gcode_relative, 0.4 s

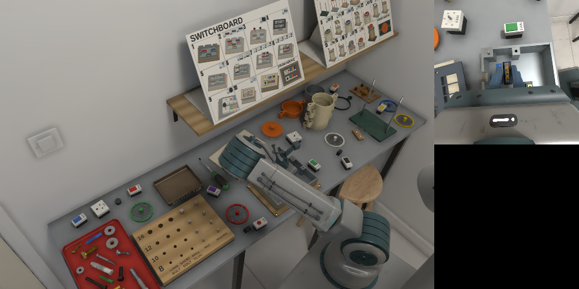R 433 -254 43, -10 -59 -80, -99 17 0, 21. Base. Camera 13 599 1182, 47 -49 -74, -72 -70 0

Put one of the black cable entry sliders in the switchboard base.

G91 G1 X-14.6 Y-37.6 Z39.3 A6.0 B-0.2 C0.6 S20.7
